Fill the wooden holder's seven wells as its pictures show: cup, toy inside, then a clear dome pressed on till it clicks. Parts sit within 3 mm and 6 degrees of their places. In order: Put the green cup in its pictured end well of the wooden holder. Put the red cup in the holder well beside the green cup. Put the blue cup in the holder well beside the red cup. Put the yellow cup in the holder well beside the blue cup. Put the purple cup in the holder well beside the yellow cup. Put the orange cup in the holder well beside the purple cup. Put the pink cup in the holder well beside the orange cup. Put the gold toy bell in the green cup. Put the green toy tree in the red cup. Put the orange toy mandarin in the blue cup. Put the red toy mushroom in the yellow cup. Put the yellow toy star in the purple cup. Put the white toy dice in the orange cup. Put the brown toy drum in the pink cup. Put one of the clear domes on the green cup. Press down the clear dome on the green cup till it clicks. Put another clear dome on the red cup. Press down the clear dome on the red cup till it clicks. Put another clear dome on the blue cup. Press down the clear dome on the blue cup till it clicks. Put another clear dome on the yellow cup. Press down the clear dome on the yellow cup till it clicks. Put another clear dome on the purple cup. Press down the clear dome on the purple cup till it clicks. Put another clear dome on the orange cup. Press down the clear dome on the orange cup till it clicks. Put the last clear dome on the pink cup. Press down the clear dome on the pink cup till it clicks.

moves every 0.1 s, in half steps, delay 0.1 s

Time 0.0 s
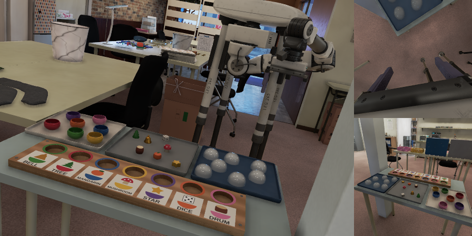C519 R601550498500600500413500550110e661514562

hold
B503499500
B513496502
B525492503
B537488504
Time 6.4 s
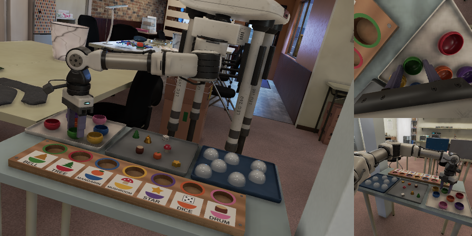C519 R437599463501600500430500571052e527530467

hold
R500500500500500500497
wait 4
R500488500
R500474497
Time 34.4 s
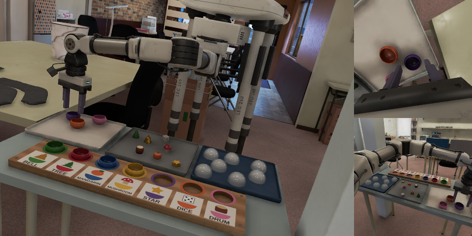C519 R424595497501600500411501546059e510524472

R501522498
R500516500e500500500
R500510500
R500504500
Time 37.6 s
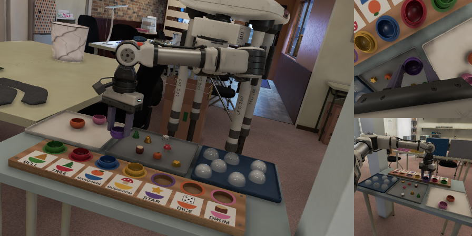C519 R474588447500600501411500546048e561522469

R576500426e542504513
R576500426e538506512
R576502426e532506510
R576504426e526506508
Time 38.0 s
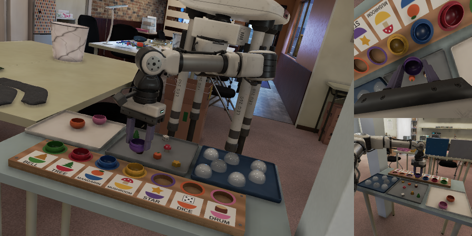C519 R490588431500600501411500546048e570523472

R575508428
R566514436
R553518449
R533518467
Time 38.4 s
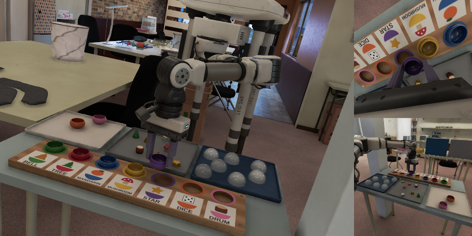C519 R505590416500600501411500546048e575526473

R516518484
R506510495
R501504498
hold
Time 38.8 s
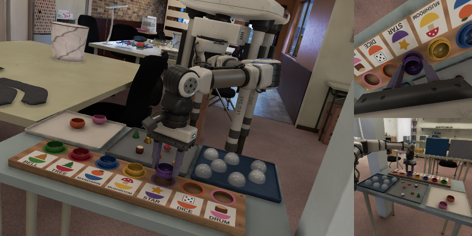C519 R509593413501600501411500546048e576528473

hold
hold
R500510500
R500520500e498502499
R500524500
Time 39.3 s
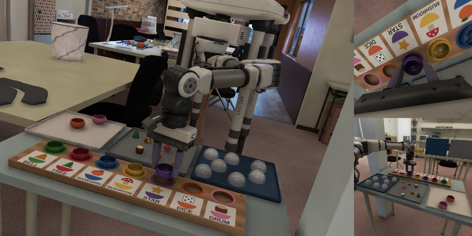C519 R508594413501600501411500546048e576529473

R498520499
R498514499
R500508500
hold
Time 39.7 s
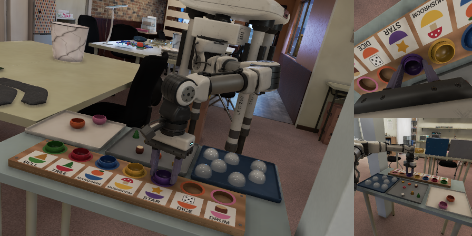C519 R508598413501600501411500546048e576530473

hold
hold
R500500500500500500508
hold
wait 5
